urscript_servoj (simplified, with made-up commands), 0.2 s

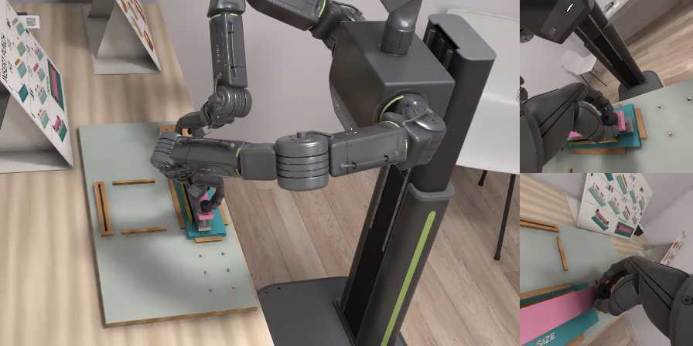R joints 116 13 -132 115 79 -80 151, 463 -105 100, 1 0 -100, 61 -79 0, 25, tips 11 20 104, 21 57 105, 4 57 105, -9 36 47, -18 35 43. L joints 100 25 -121 80 141 -81 -117, 464 102 99, 0 0 -100, 91 40 0, 24, tips 12 -20 104, 21 -56 105, 6 -57 105, -9 -36 47, -18 -35 43. Torso joints 689. Base. Camera 827 1305 1208, -29 -73 -62, -96 26 14
right: servoj([2.0261, 0.2257, -2.3050, 2.0066, 1.3786, -1.3902, 2.6301])
right: rq_move(177)
right: set_thumb([0.011, 0.020, 0.104])
right: set_index([0.021, 0.057, 0.105])
right: set_middle([0.004, 0.057, 0.105])
right: set_ring([-0.009, 0.036, 0.047])
right: set_little([-0.018, 0.035, 0.043])
left: servoj([1.7536, 0.4338, -2.1050, 1.3948, 2.4562, -1.4074, -2.0482])
left: rq_move(178)
left: set_thumb([0.012, -0.020, 0.104])
left: set_index([0.021, -0.056, 0.105])
left: set_middle([0.006, -0.057, 0.105])
left: set_ring([-0.009, -0.036, 0.047])
left: set_little([-0.018, -0.035, 0.043])
set_torso([0.689])
set_base([0.000, 0.000, 0.0000])

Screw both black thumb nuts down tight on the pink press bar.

right: servoj([2.0660, 0.2320, -2.3470, 2.0635, 1.2953, -1.3074, 2.5577])
right: rq_move(154)
right: set_thumb([0.012, 0.015, 0.104])
right: set_index([0.021, 0.062, 0.105])
right: set_middle([0.004, 0.060, 0.105])
right: set_ring([-0.009, 0.036, 0.048])
right: set_little([-0.018, 0.035, 0.045])
left: servoj([1.7909, 0.4686, -2.1552, 1.4396, 2.5183, -1.3041, -1.9592])
left: rq_move(153)
left: set_thumb([0.012, -0.015, 0.104])
left: set_index([0.021, -0.062, 0.105])
left: set_middle([0.006, -0.062, 0.105])
left: set_ring([-0.009, -0.034, 0.049])
left: set_little([-0.018, -0.035, 0.045])
set_base([0.000, 0.000, 0.0001])
